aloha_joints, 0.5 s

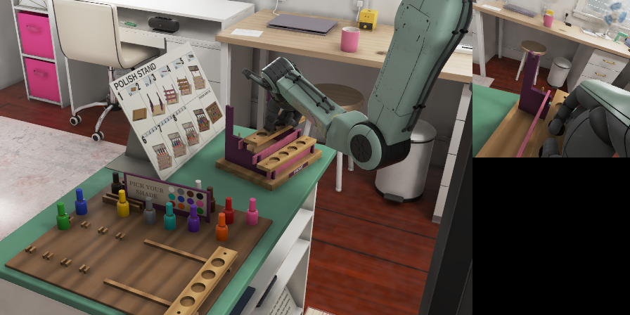R joints 61 7 95 -31 -77 79, 268 -519 113, 22 -19 -96, -69 -72 -1, 1, tips 22 41 128, 24 69 131, 8 54 76, -13 52 68. Torso joints 706. Base. Camera 480 900 803, -6 -87 -48, -100 6 2
[1.061, 0.119, 1.660, -0.536, -1.338, 1.382, 0.01, 0.022, 0.041, 0.128, 0.024, 0.069, 0.131, 0.008, 0.054, 0.076, -0.013, 0.052, 0.068, 0.706, 0.000, 0.000, 0.000]

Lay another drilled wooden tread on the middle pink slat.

[1.052, 0.117, 1.620, -0.552, -1.296, 1.406, 0.00, 0.023, 0.048, 0.125, 0.025, 0.062, 0.127, 0.008, 0.054, 0.076, -0.013, 0.052, 0.068, 0.706, 0.000, 0.000, 0.000]
